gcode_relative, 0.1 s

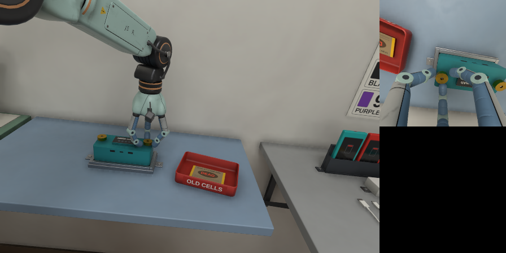R 535 -276 932, 0 1 -100, 37 93 1, 32, tips 0 -24 146, 20 12 146, -20 12 147. Camera -53 -348 1275, 90 -7 -44, -2 -99 12

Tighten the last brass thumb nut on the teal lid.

G91 G1 X0.0 Y0.0 Z0.0 A-0.1 B0.1 C12.8 S31.1
